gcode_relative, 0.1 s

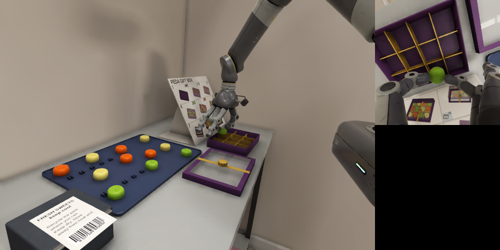R 470 -413 883, 1 2 -100, 53 85 3, 30, tips 0 -29 158, 30 110 169, 0 24 160, -30 110 168. Base. Camera 328 464 1156, 32 -90 -29, -94 -35 6

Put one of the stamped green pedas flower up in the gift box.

G91 G1 X0.3 Y0.5 Z-4.2 A0.0 B0.0 C0.5 S14.9
